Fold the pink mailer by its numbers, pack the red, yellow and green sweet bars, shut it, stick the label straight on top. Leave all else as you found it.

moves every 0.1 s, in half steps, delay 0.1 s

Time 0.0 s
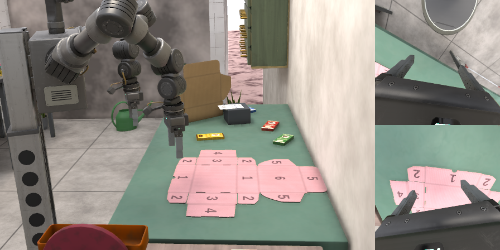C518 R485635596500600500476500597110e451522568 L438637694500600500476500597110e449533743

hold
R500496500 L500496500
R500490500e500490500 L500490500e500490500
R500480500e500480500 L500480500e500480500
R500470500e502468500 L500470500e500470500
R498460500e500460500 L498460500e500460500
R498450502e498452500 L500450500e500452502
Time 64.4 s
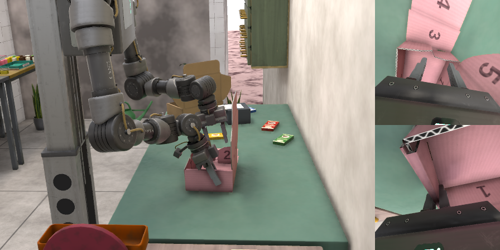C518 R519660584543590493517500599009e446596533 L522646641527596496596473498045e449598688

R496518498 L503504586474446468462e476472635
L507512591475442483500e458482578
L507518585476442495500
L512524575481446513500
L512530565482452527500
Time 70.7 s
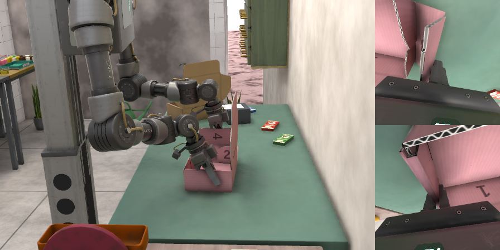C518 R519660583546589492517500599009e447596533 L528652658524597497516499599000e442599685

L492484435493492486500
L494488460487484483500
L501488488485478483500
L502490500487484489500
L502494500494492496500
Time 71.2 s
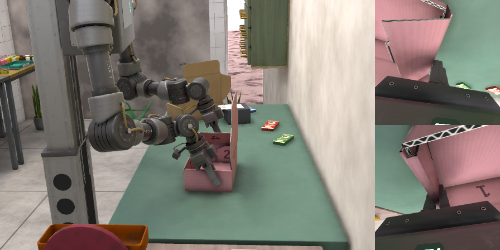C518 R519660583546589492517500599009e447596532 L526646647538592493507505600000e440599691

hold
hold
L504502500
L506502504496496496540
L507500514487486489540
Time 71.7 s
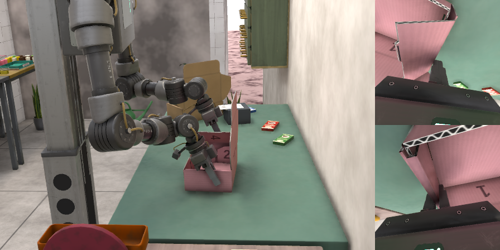C518 R519660583546589492517500599009e447596533 L526645647540591492503507600000e439599691

L509500523481480485540
L507504526479476483540
L505514518481478485534
L502528502483480487500
L499526474487486489500
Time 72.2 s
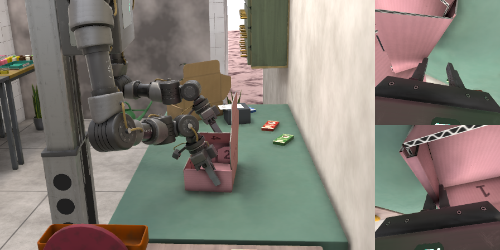C518 R519660584545589492517500598009e447596533 L527646652552584486489522597054e425599683

L493514446
L492508431506504502500
L488512421516516507500
L491522441522522509500
L494534470525526511500
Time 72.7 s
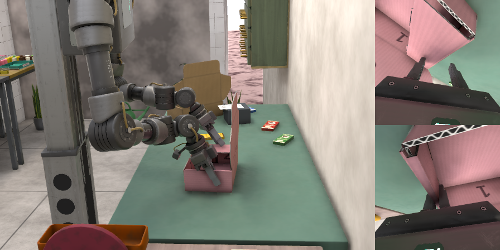C518 R519660583545589491517501598009e447596533 L525648641556582486488525596059e424598677

L496546500523528511500
L497554522523528511500
L498556530521528511500
L501550526519526513500
L503538516515520511500
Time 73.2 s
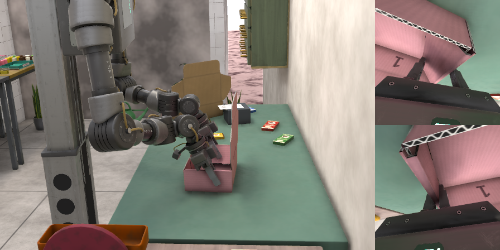C518 R519660583546589492517501599009e447596532 L523658640546588491509506599059e431599680

L504520506
hold
hold
hold
L502502500500500502460
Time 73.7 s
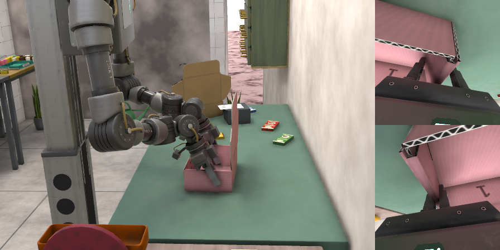C518 R519660583545589492517500599009e447596533 L523663642542591493517500599059e434599682

L502502500500500502460
L502502500500500500460
L504502504502500500460
L503502510502500500470
L504504504502500500500
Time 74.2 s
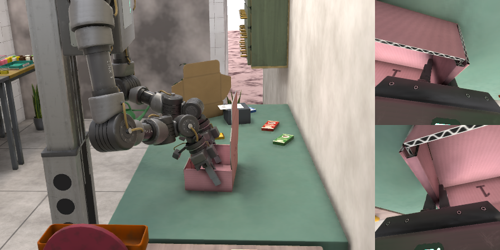C518 R519660584545589492517500599009e447596533 L523663642541591492517501598019e434599681

hold
hold
hold
hold
R498516496500500508509 L502508496500500500509
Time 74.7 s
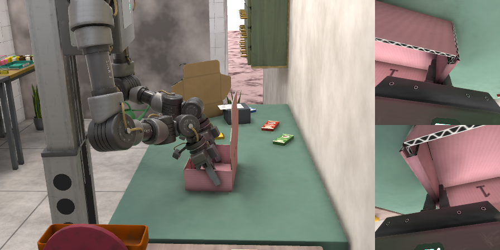C518 R519660584545589492517500599009e446596533 L523663643541591493517500599009e435599682

L502512496
R498516498 L502518498
R498516498500500504509 L502524498
L502528498500500502509
L502530500
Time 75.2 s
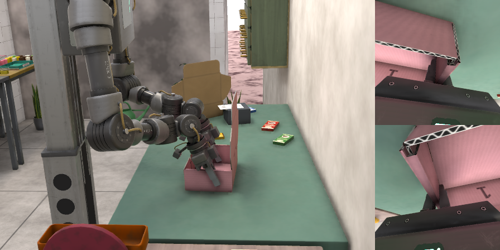C518 R518660584542590493517500599010e446596534 L523664643542591493517500598010e435599682

L504520500
hold
hold
R504502500500500500500 L504502500500500500500
hold
